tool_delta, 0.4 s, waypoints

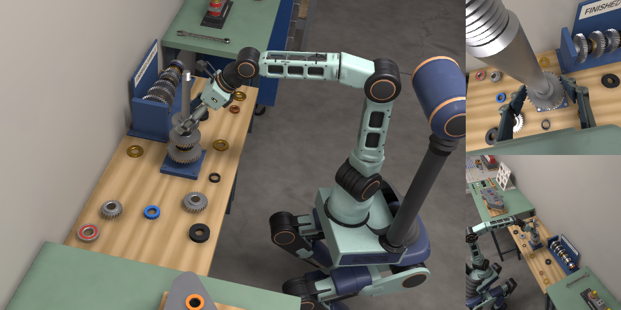R -56 949 1168, -58 81 10, 16 0 99, 83. Base. Camera 1136, 6 68 73, 100 -9 0

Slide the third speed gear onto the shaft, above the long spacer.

R494500506499500501492 B500500500
